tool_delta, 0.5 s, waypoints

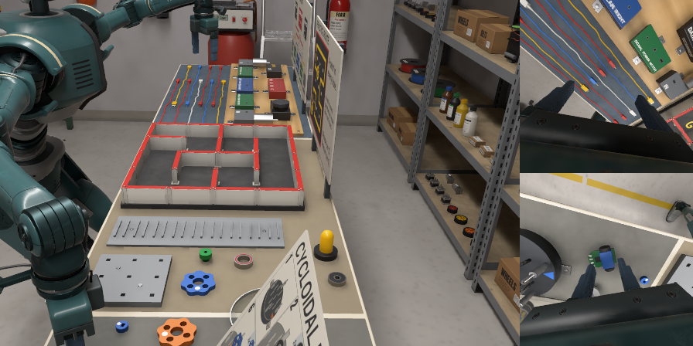R -241 546 519, 0 100 0, -47 0 88, 40. L -177 410 1724, 0 100 0, 59 0 -81, 110. Base. Camera 1448, 1 45 90, 100 -3 0

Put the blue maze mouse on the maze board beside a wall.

R500501530500500500500 L500500500
